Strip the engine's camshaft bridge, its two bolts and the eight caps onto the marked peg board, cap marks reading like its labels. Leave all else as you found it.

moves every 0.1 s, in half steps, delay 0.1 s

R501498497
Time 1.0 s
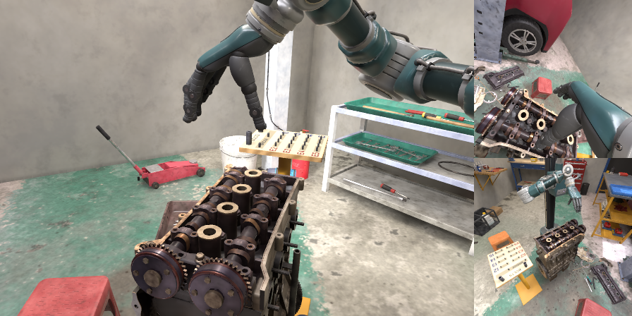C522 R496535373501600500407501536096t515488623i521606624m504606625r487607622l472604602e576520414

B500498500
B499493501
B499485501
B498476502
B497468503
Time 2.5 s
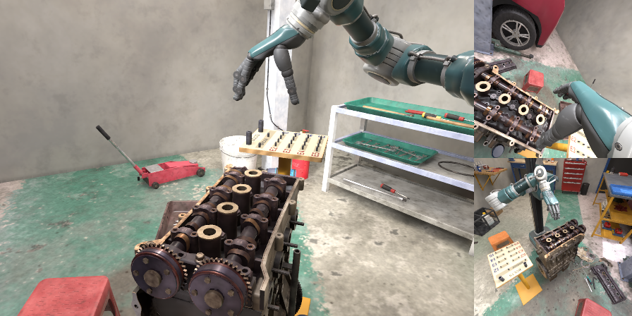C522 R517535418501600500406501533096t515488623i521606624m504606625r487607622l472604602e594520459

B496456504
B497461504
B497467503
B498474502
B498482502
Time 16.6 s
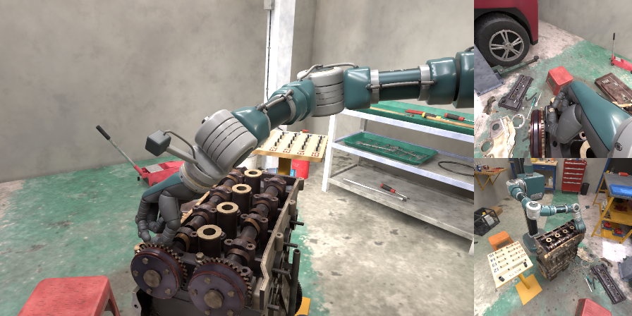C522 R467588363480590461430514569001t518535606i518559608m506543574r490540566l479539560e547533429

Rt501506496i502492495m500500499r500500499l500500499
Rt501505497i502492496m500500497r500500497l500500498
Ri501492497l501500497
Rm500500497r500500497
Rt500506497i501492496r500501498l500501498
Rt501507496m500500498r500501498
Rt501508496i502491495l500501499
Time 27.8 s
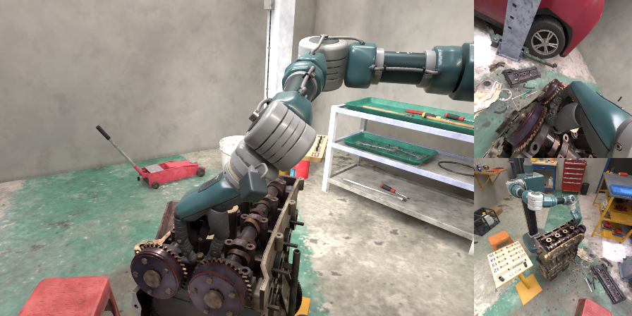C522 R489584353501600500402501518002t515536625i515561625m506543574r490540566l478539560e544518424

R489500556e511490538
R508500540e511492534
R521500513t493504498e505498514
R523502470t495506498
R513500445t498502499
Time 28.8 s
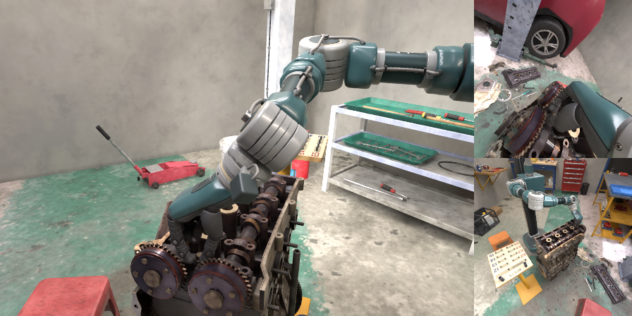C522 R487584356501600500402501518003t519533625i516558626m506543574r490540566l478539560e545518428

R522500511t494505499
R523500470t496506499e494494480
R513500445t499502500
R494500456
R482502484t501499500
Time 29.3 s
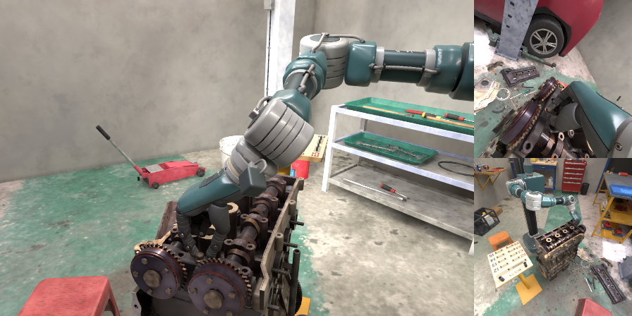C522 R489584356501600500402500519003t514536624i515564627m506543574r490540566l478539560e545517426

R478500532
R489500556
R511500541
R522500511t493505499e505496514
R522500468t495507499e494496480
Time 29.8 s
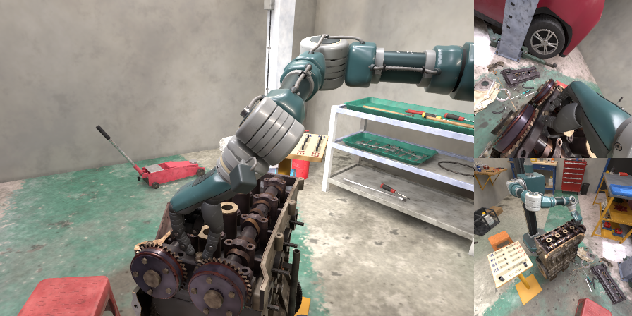C522 R487584359501600500402501518005t518530625i516558626m506543574r490540566l478539560e546518429

R513500445t498503499e486500454
R495500457t500501500e489502462
R483502485t501499500
R478500532
R488500554
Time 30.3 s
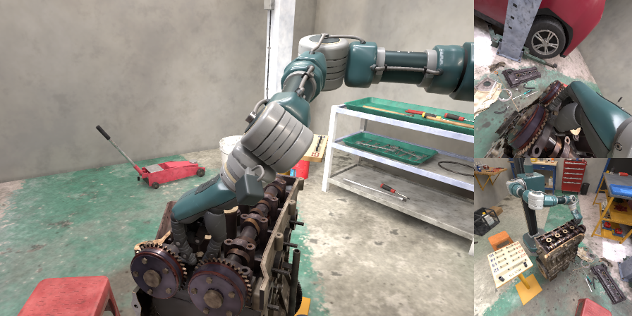C522 R488584353501600500402501518000t514536624i516559626m506543574r490540566l478539560e544518424

R510500539t499500500
R522500511t493504499
R523500470t495506498
R515500447t497503499e487496456
R495500457t500501500e489500462
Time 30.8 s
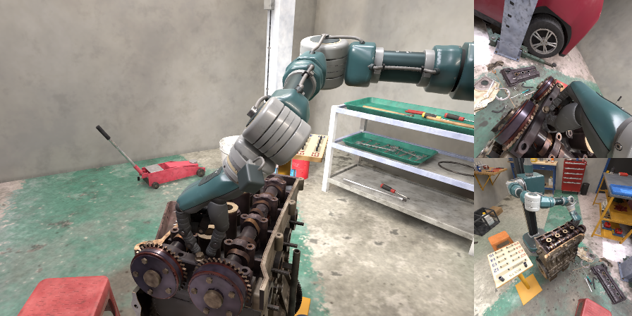C522 R490584358501600500402501519001t515535624i516559626m506543574r490540566l478539560e546518429

R481502486i501493498e495502482
R477500530
R488500554t501499500i500499500
R511500541
R523500513t492504499i500501500
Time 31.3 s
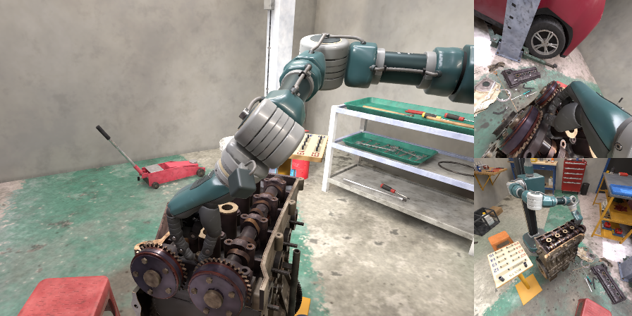C522 R487584357501600500402501517003t522532625i516557625m506543574r490540566l478539560e545518427

R521500471t494506498
R512500446t497503499
R494500456t500501500
R483502485t501499501i501494499
R478498532e504498517
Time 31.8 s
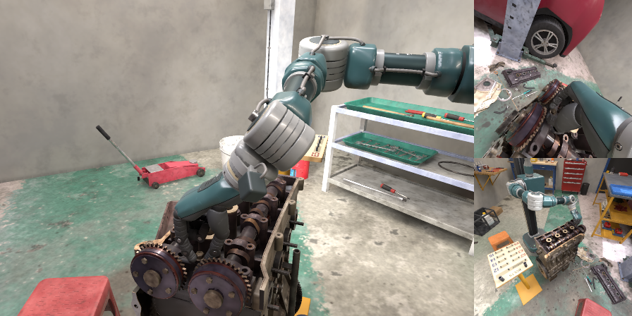C522 R488584352501600500402501518000t514536624i516559625m506543574r490540566l478539560e544519424

R489498556e511492538
R511500541
R522502511
R522500468t496506498
R513500445t499502499
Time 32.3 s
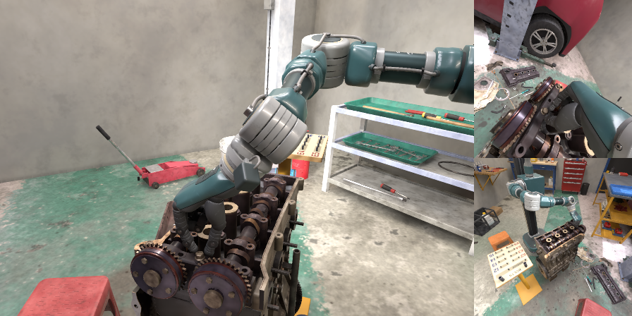C522 R489584360501600500402501518002t515534625i516558625m506543574r490540566l478539560e546518430

R495500457i500499500
R483502485t501499500
R480500531i500497499
R490498553e511494541
R510498539
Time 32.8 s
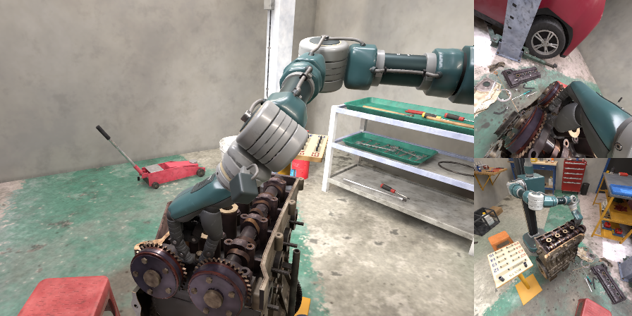C522 R487584355501600500402501518001t516535624i516558626m506543574r490540566l478539560e545519425

R522500511t494505499i500501500
R524504467t497506499
R512498446t500502500
R494498456
R481502486i501493499
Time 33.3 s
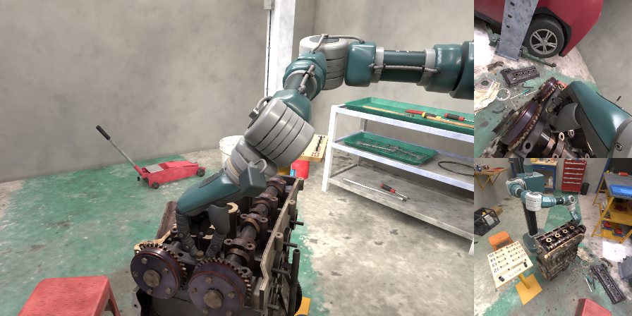C522 R489584355501600500402501519003t514536624i515564626m506543574r490540566l478539560e545518426

R478500532t500499500e506494520
R489500556i500499500
R510498539
R522500511t493504499
R522500468t495506498
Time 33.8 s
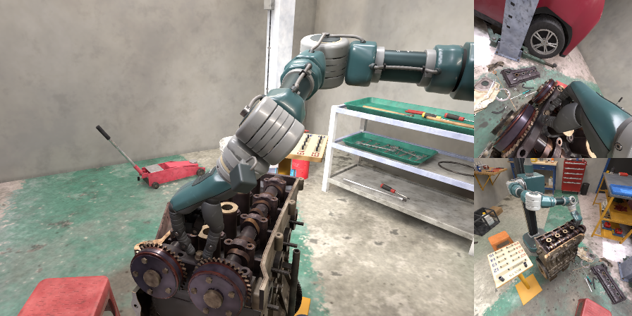C522 R487584359501600500402501518005t518531625i516558625m506543574r490540566l478539560e546518429

R513498445t499502499
R495498457i500499500
R483502485
R480500531
R488500554e511494538
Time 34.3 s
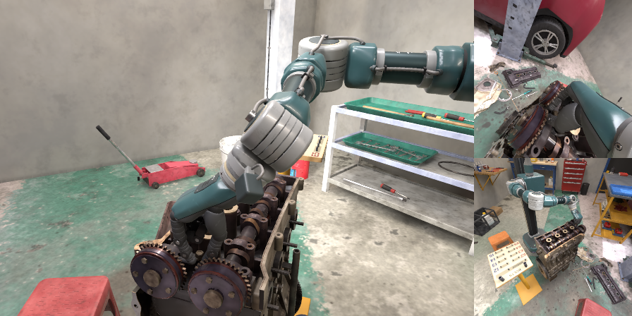C522 R487584353501600500402501518000t514536624i516558626m506543574r490540566l478539560e545519425

R495500547
hold
Rt496508499
Rt499502500
Rt501500500
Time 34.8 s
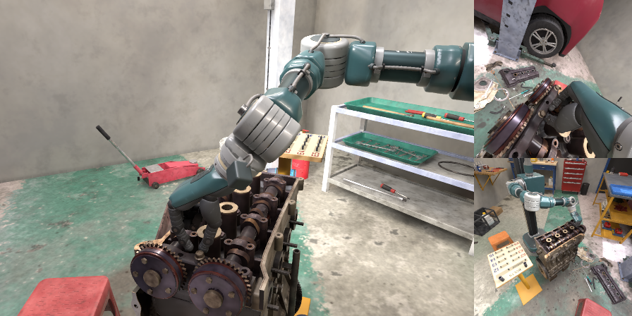C522 R486584361501600500402501518000t514535624i516558626m506543574r490540566l478539560e546518430

Rt501499500
hold
R501498497
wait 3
R517498493
R529498483
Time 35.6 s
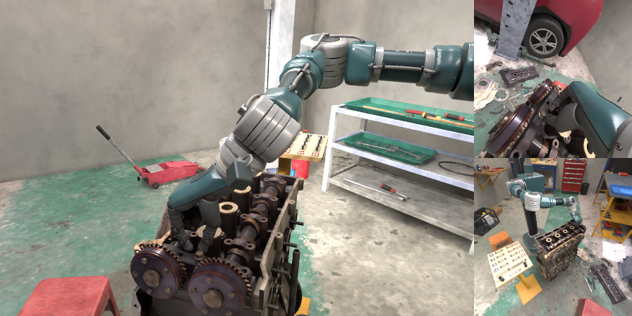C522 R486584361501600500402501518000t515535624i516558626m506543574r490540566l478539560e546518430

R526498460
R512500446
R495502457
R482502488i501493498
R478500532e505498518
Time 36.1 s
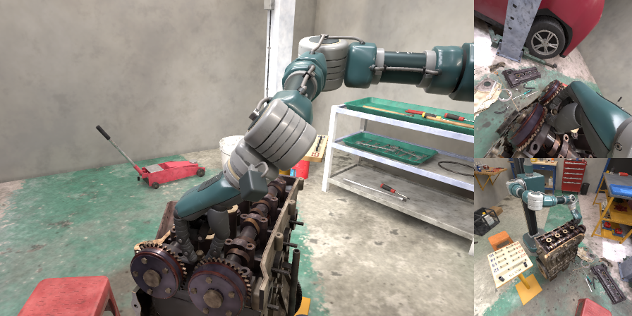C522 R489583352501600500402501518001t515535624i515560626m506543574r490540566l478539560e544518424

R488500554e511492538
R510500539i500501500e510496532
R522500511t494504499
R523500470t496506499
R513498445t499502500
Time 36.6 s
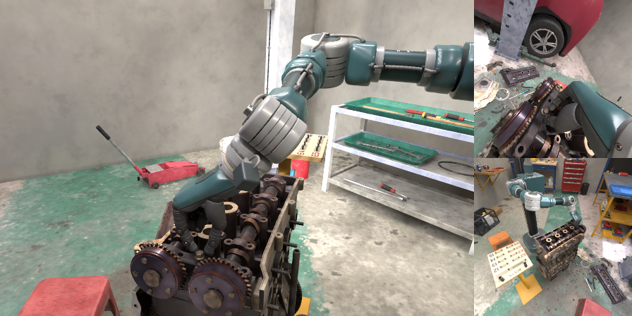C522 R489584359501600500402501518002t515534625i516558625m506543574r490540566l478539560e546517430

R496498455
R483502485i501493499
R478500532
R489500556i500499500e511492538
R510498539e511490534
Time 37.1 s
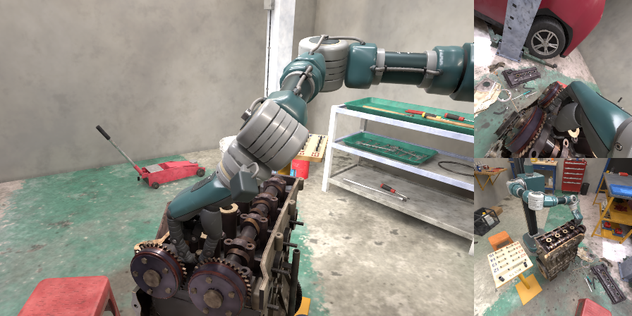C522 R487583354501600500402501518000t515535625i516558626m506543574r490540566l478539560e545519425

R522500511
R522500468t496505498
R513500445t500501499
R496500455
R483502485
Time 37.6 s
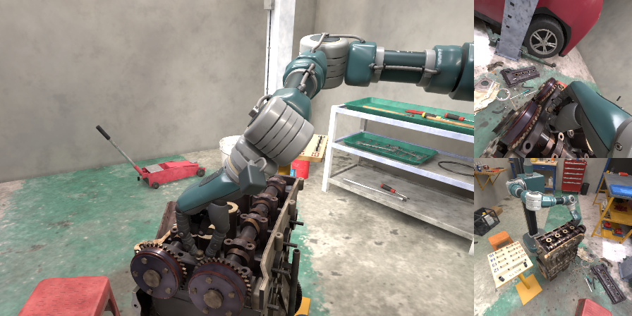C522 R489583355500600500402500519003t514536624i515564627m506543574r490540566l478539560e545518426

R478500532
R489498556
R510498539e511490534
R524500510t494504499e505494514
R524500467t496506499e494498480
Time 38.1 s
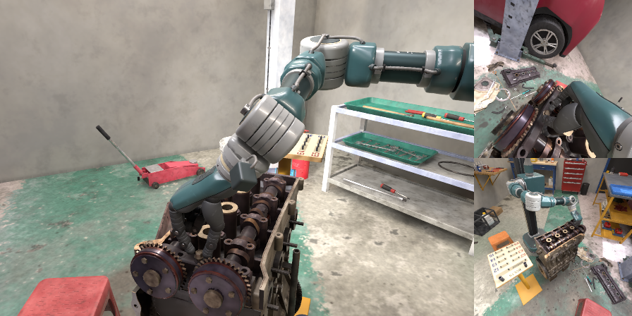C522 R487583359501600500402501518004t517531625i516558626m506543574r490540566l478539560e546518429

R513498445t499502500
R494500456
R482502484t501499500i501493498
R480500531
R490498553
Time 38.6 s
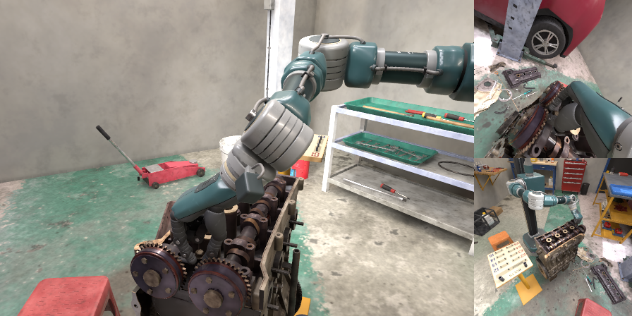C522 R488583353501600500402501518000t514536624i516558626m506543574r490540566l478539560e544518424

R510498539i500501500
R522500511t494504499
R522500468t496506499e494496480
R513498445t499502500e486496454
R494498456
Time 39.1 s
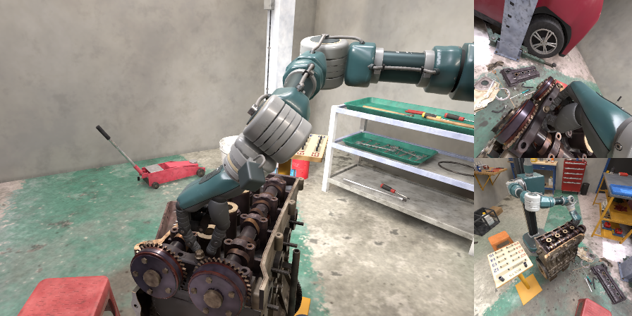C522 R490583358501600500402501519001t514535624i516560625m506543574r490540566l478539560e546518429

R483502485t501499500i501493499
R478500532
R490500553i500499500
R510498539
R522500511t494505499
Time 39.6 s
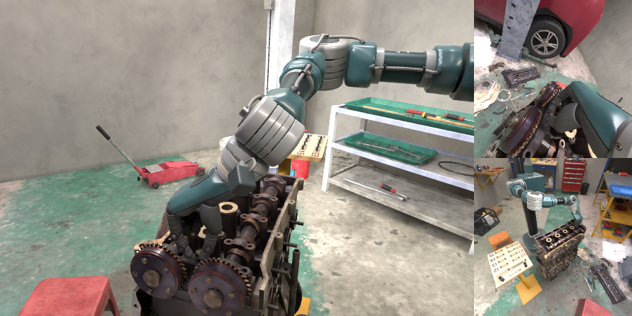C522 R487583357501600499402501518004t520531625i516558625m506543574r490540566l478539560e545518428

R522500468t496506499e494496480
R513500445t499502500e486496454
R496498455
R483502485t501499500
R478500532i500497499
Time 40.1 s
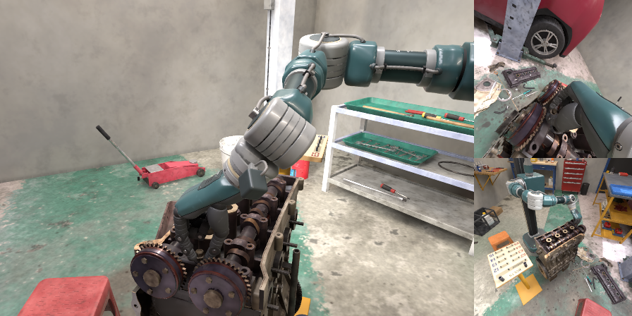C522 R489583353501600500402501518001t514536624i516560626m506543574r490540566l478539560e544517424

R489500556
R510498539
R523500509t494505499i500501501
R524500467t496506499
R513498445t499502499e486498454
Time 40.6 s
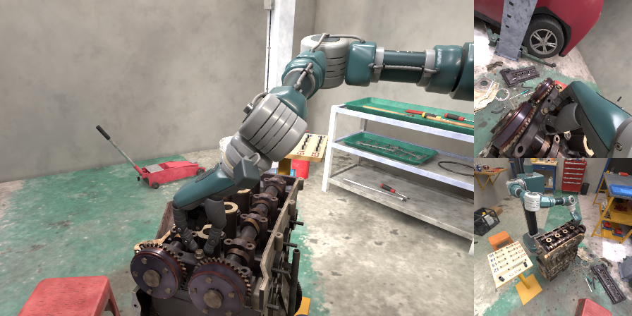C522 R489583359501600500402501518001t515534625i516558625m506543574r490540566l478539560e546518430

R495500457i500498499
R481502486t501499500i501492498
R478500532
R490498553i500499500
R511498538i500501500
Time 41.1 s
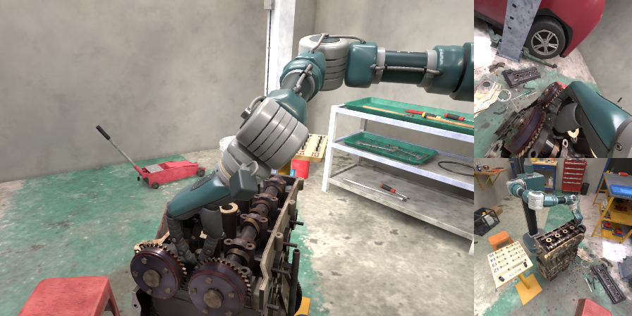C522 R487583355501600500402501518000t516535624i516557625m506543574r490540566l478539560e545518425

R522500511t494504499
R523500470t496506499e494496480
R513500445t499502500e486498454
R494500456
R483502485t501499500i501493499
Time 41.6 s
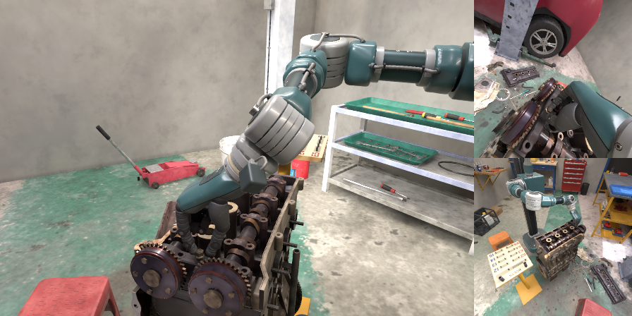C522 R490583355500600500402500519003t514536624i515565627m506543574r490540566l478539560e545517426

R480498531
R490498553i500499500
R509498538
R522500511t494504499
R523500470t496506499e494496480
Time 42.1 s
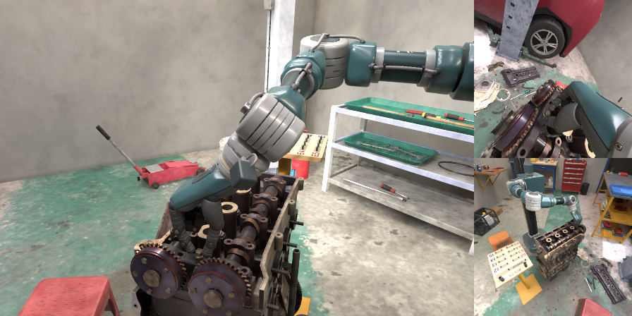C522 R487583359501600500402501518005t518531625i516558626m506543574r490540566l478539560e546518429

R513500445t499502500e486498454
R496500455
R482502484i501493498
R478500532
R487498555
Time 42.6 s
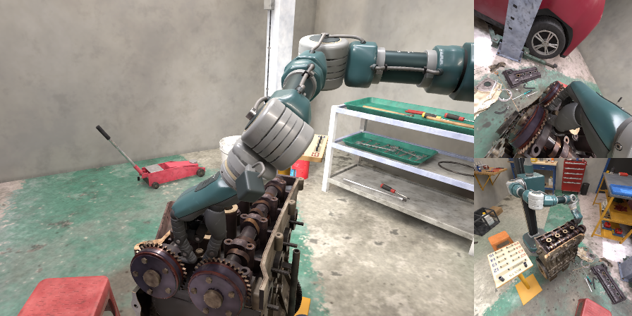C522 R488583352501600500402501518000t514536625i516558626m506543574r490540566l478539560e544518424

R496498544i500501500
R496500527t493504498
Rt495508497
Rt499504499
R505500497t501500500
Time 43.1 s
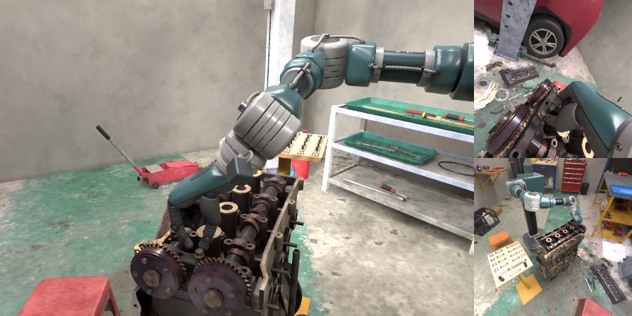C522 R486583361501600500402501518000t514535624i516558625m506543574r490540566l478539560e546518430

R518498490
R528498484e498492494
R525498462
R512500446
R494500456
